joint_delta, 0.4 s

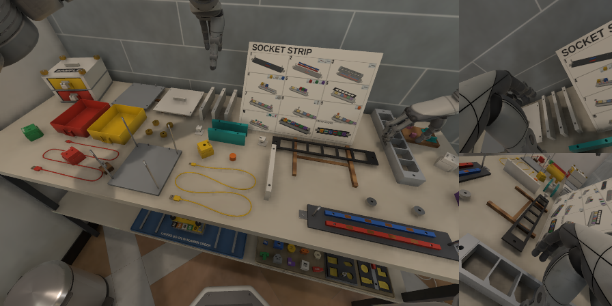R joints 38 81 -29 73 120 -87 -76, 566 -584 922, 0 0 -100, 25 97 0, 74, tips 11 6 134, 26 96 136, 7 96 135, -11 43 71. L joints 100 41 -67 78 -108 84 -121, 696 15 1138, 0 0 -100, -100 0 0, 104, tips 9 10 133, 25 -112 135, 7 -113 135, -11 -113 131. Torso joints 668. Base. Camera 134 -5 1363, 66 -2 -75, -3 -100 0

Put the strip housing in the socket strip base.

R547464490428470466484499t500500500i500500500m500500500r500500500 L500499500499500500499500 B500500500
